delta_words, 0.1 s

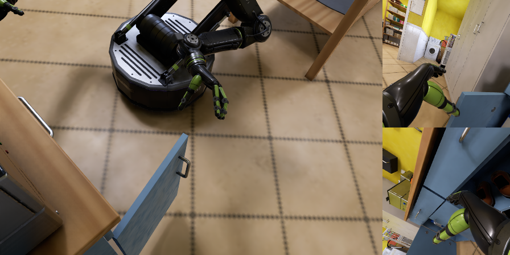R -520 698 754, 63 -11 -77, -77 0 -64, 96, tips 15 -12 123, 21 106 124, 4 106 125, -13 107 122, -28 104 102. L 94 702 464, -24 37 -90, -84 39 38, 96, tips 15 12 123, 21 -106 124, 4 -106 125, -13 -107 122, -28 -104 102. Camera 1338, 9 86 50, 100 -10 0

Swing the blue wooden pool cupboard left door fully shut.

R right 0 L right 1 down 9 near 12 tipaway 1 cw 6 tipright 7
